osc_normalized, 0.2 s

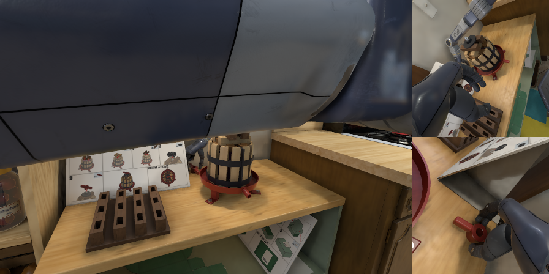R 670 -236 22, -1 0 -100, 47 88 0, 45, tips 15 16 124, 24 77 125, 6 77 125, -10 40 66, -22 39 60. L 358 120 342, 0 0 -100, -26 97 0, 32, tips 15 -24 124, 24 -70 125, 6 -70 125, -10 -40 66, -21 -39 59. Base. Camera 99 425 383, 59 -77 -23, -79 -61 4

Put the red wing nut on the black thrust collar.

[0.000, 0.001, -0.006, 0.000, 0.000, 0.000, 0.05, 0.000, 0.000, 0.000, 0.000, 0.000, 0.000, 0.000, 0.000, 0.000, 0.000, 0.000, 0.000, 0.000, 0.000, 0.000, 0.000, 0.000, 0.000, 0.000, 0.000, 0.000, 0.35, 0.000, 0.000, 0.000, 0.000, 0.000, 0.000, 0.000, 0.000, 0.000, 0.000, 0.000, 0.000, 0.000, 0.000, 0.000, 0.000, 0.000, 0.000]
